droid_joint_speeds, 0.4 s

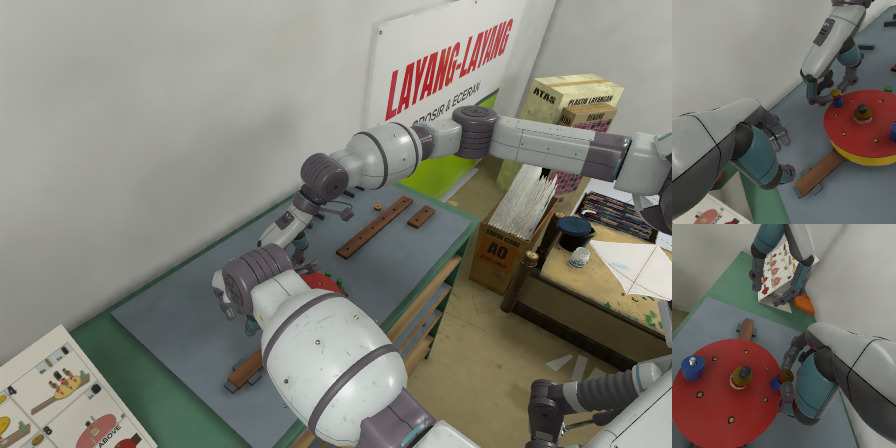R joints 111 13 -89 71 82 -51 4, 849 186 951, -1 1 -100, 57 82 0, 7, tips 19 38 133, 30 74 135, 8 56 87. L joints 107 61 -78 88 85 -57 0, 833 373 1002, -1 0 -100, -89 45 1, 34, tips 21 -31 153, 34 -85 154, 9 -86 154. Torso joints 442. Base. Camera 499 808 1677, 27 -73 -63, -92 -39 7

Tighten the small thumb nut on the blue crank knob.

[0.00, 0.00, 0.00, 0.00, 0.00, 0.00, 0.00, 0.91, -0.002, -0.022, 0.004, -0.006, 0.026, 0.006, 0.000, 0.000, 0.000, 0.00, 0.00, 0.00, 0.00, 0.00, 0.00, 0.00, 0.72, 0.000, 0.000, 0.000, 0.000, 0.000, 0.000, 0.000, 0.000, 0.000, 0.000, 0.000, 0.000, 0.000]
